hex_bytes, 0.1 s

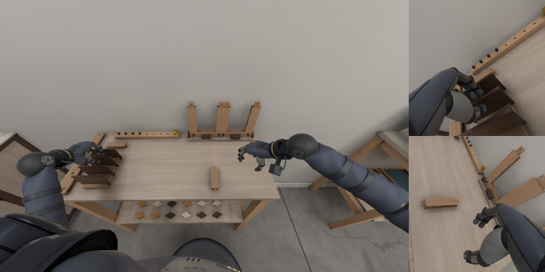R 186 495 305, 0 100 1, -72 -1 70, 56, tips 15 11 125, 23 82 126, 6 82 125, -10 40 66, -22 39 59. L -481 524 355, 0 98 19, 3 19 -98, 17, tips 15 -31 125, 23 -63 125, 6 -63 125, -10 -40 66, -22 -39 59. Base. Head 12 47. Camera 617, 0 73 68, 100 0 0

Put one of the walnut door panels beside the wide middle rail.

80080080080080080069C8008008008008008008008008008008008008008008007FF80B83C800800800D17800800800800800800800800800800800800800800800800800800800800
